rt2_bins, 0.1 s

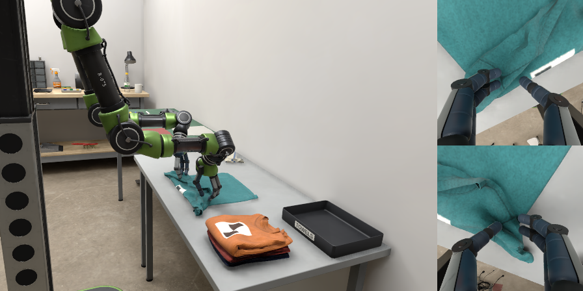R 515 -138 842, 7 5 -100, 56 -83 -1, 27, tips 0 -23 145, 12 22 146, -12 22 146. L 484 83 852, 9 -7 -99, -61 -79 0, 30, tips 0 24 146, 12 -23 147, -12 -23 147. Base. Camera 45 -1235 1372, 41 87 -27, 91 -41 5

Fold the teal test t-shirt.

0 129 128 126 128 128 128 194 128 126 128 128 130 128 128 130 128 128 128 125 128 128 128 190 128 130 128 128 126 128 128 127 128 128 128 128
